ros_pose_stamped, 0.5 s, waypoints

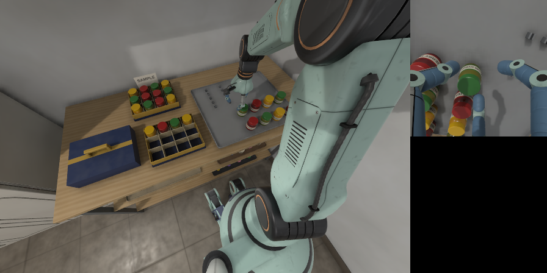R 409 -139 928, -1 1 -100, 96 -27 -1, 58, tips 0 -37 147, 32 18 147, -32 19 146. Base. Camera 37 185 1433, 44 -19 -88, -39 -92 0
pose: {position: {x: 0.4089, y: -0.1388, z: 0.9281}, orientation: {x: -0.796, y: -0.605, z: 0.002, w: 0.005}}
gripper: {position: 0.0577}
thumb: {thumb_x: 0.0000, thumb_y: -0.0368, thumb_z: 0.1468}
index: {index_x: 0.0320, index_y: 0.0184, index_z: 0.1470}
middle: {middle_x: -0.0318, middle_y: 0.0187, middle_z: 0.1463}
base: {forward: 0.0000, left: 0.0000, turn_left: 0.000}

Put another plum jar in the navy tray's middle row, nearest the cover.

pose: {position: {x: 0.4017, y: -0.1865, z: 0.9130}, orientation: {x: -0.796, y: -0.606, z: 0.005, w: 0.004}}
gripper: {position: 0.0584}
index: {index_x: 0.0319, index_y: 0.0184, index_z: 0.1470}
middle: {middle_x: -0.0318, middle_y: 0.0190, middle_z: 0.1463}
base: {forward: -0.0003, left: -0.0001, turn_left: 0.000}
